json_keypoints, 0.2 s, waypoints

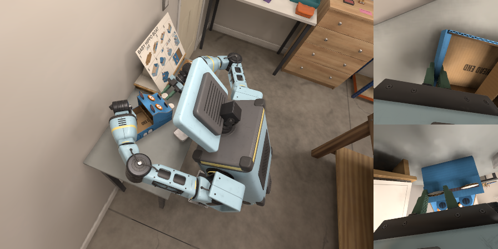R 507 -204 950, 42 72 -56, -87 50 0, 37. L 613 70 906, 0 1 -100, -50 -87 -1, 9. Base. Camera 227 457 1881, 8 -49 -87, -93 -36 12
{"right": {"points": [457.5, -289.5, 1017.6, 531.9, -217.9, 950.3, 482.7, -189.4, 950.1]}, "left": {"points": [613.0, 69.5, 1025.5, 605.8, 57.8, 905.4, 620.1, 82.7, 905.6]}, "base": [0.0, 0.0, 0.000]}

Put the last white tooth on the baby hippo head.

{"right": {"points": [456.6, -291.0, 1017.1, 529.4, -218.0, 950.2, 483.5, -191.6, 950.1]}, "left": {"points": [612.5, 68.4, 1026.2, 607.2, 59.8, 906.2, 617.2, 77.1, 906.2]}, "base": [0.0, 0.1, 0.000]}
